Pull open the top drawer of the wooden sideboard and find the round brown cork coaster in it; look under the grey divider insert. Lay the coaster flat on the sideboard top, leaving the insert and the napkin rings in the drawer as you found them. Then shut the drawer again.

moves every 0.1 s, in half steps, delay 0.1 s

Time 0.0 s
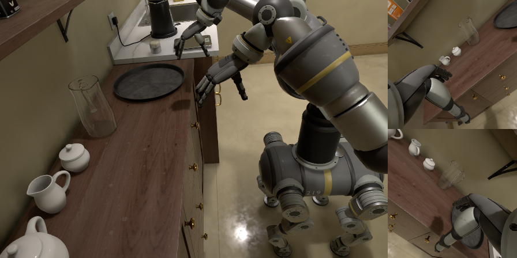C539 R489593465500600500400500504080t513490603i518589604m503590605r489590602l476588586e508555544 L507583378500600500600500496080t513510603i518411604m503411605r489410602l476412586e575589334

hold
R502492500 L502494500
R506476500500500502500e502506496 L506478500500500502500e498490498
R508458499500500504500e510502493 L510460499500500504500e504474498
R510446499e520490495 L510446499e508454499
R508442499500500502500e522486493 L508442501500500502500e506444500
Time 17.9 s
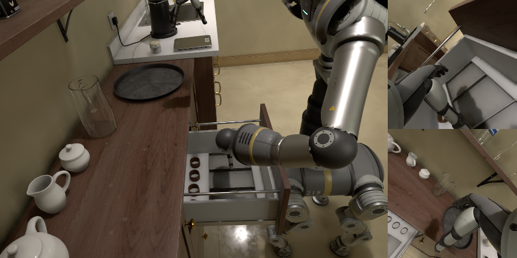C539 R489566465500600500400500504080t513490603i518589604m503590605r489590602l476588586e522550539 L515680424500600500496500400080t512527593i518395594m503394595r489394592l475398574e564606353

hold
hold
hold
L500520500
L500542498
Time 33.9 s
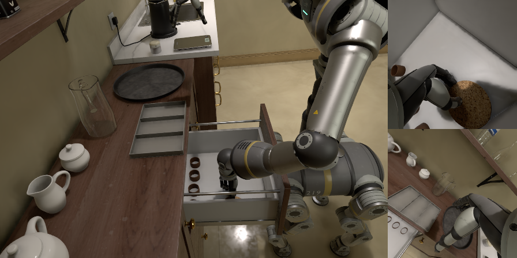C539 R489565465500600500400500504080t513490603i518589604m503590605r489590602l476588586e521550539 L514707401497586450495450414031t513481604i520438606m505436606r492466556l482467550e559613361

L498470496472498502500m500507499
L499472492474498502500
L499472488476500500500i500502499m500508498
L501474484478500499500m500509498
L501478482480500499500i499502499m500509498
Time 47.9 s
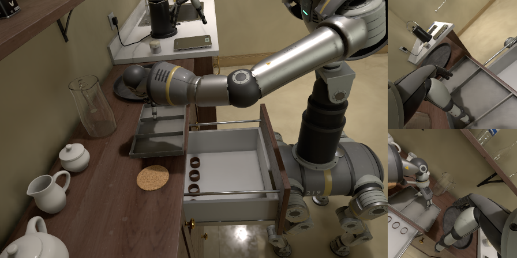C539 R489565465500600500400500504080t513490603i518589604m503590605r489590602l476588586e521550539 L453629442500600499495499400080t512511603i520411604m506411605r491467555l482467550e521585390

L500500500
hold
Lt500503499i500496498m500498499r500500501
Lt500509495i499489494m499493496r500500511l500501504
Lt499516491i498483489m498487492r498480536l499494525
Lt499517488i498484489m498485490r496444539l495466538
Lt498512490i499488490m499485489r497429523l490434522
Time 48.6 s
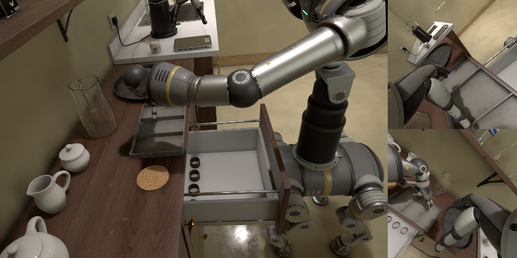C539 R489565465500600500400500504080t513490603i518589604m503590605r489590602l476588586e521550539 L453629442500600499495499400080t512522597i519399597m504402600r491462579l482467564e521585390

Lr500444502l492433497
hold
Lt502501498r501487493l501484486
L500504500t502499501i500502502m500502502r500497500l502498499
L500518500500498500500t502496504i500505504m500505504r500499501
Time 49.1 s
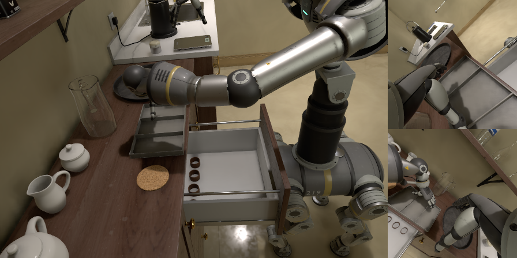C539 R489565465500600500400500504080t513490603i518589604m503590605r489590602l476588586e521550539 L453629442500600499495499400080t511531589i518390589m504389591r489393590l474396571e521585390

L500536500t501493505i499504503m500503501
L502554500502496500500t500500501i500500501m500501501l501500500
L502564500t500499501i499500500l500500501
L502560500500498500500t500491505i500506503m500504502
L500546500500498500500t500501499i500502502m500501501
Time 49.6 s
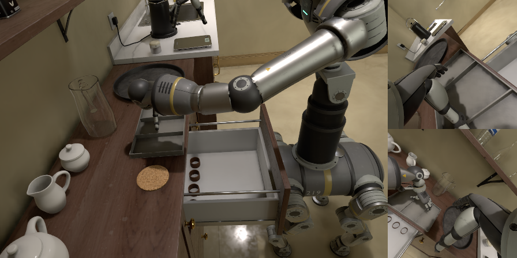C539 R489566465500600500400500504080t513490603i518589604m503590605r489590602l476588586e521551539 L453642442500600500498500400080t513527593i518393592m504392594r489394592l475398573e522590391

L500536500t500499500i500502501m500501500
L500530498t500492504i500505503m500503501
L500518500t500502499i500499499m500500501
Li500498499
Lt500506497
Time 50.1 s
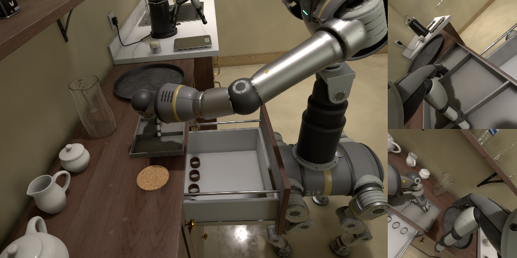C539 R489565465500600500400500504080t513490603i518589604m503590605r489590602l476588586e521550539 L453649442500600500499500400080t512523595i518398595m504396595r489394592l475399575e522594394

Lt500502499i500501501m500501501r500502502l501502502
Lt500497503i500505504m500505504r500506504l501505505
Lt500492505i500509506m500509506r500509506l501508507
Lt500489507i500511507m500511507r500511507l500509508
Lt500491505i500511506m500511506r500511506l500504503
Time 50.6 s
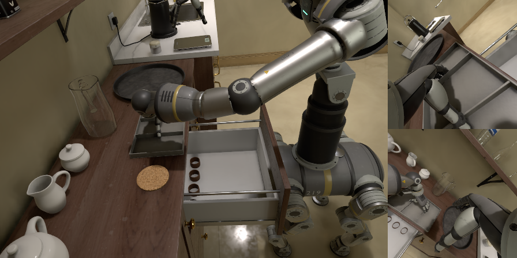C539 R489565465500600500400500504080t513490603i518589604m503590605r489590602l476588586e521550539 L453649442500600500498500400080t512522597i518401598m504400600r489400597l476405581e522594394

Lt500499501i500499499m500506503r500505503l500504503
Lt500497501i500505502m500502500r500501500
Lt501479507i500513504m500505500r500503501
Lt503460508i499524506m500511501r500505502
Lt503456506i499525505m500513501r500506502
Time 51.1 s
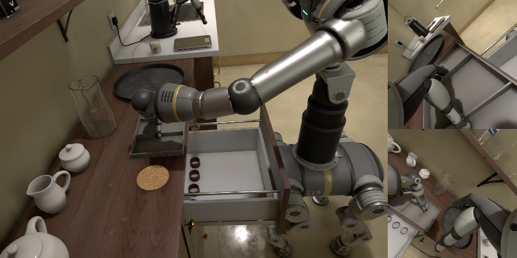C539 R489566465500600500400500504080t513490603i518589604m503590605r489590602l476588586e521550539 L453649442500600501498501400080t512518599i518405601m504406603r489406600l476411585e522594394

Lt503455505i499528506m500517503r500507502l500501501
Lt502453503i499529506r500508502l500503502
Lm500517503r500507502
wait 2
L500484500
L502464500
